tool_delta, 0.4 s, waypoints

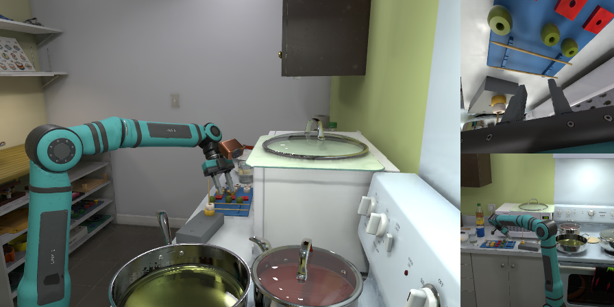R -22 412 1150, 30 82 -48, 87 -2 50, 36. Base. Camera 491, 0 23 97, 100 2 0

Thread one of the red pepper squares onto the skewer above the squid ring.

R543601491535504549500 B500500500
